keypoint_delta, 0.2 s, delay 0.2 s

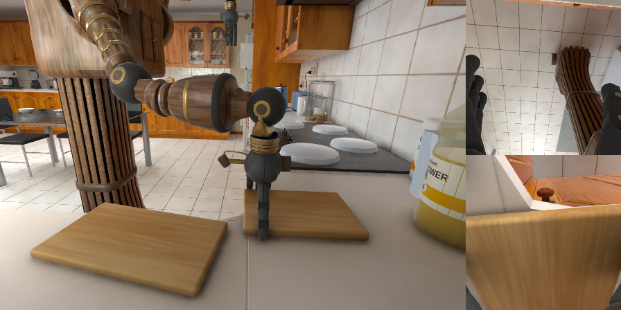R 66 287 469, 0 100 2, 5 -2 100, 126, tips 0 -95 131, 23 92 135, 0 92 135, -23 92 135. L -16 -184 1378, 0 100 0, -7 0 -100, 126, tips 0 76 145, 23 -74 147, 0 -74 147, -23 -74 147. Camera 1195, 0 31 95, 100 -2 0

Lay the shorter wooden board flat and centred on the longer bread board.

R490496471529499500460501495t500530514i500484508m500483509r500482509 L500500500
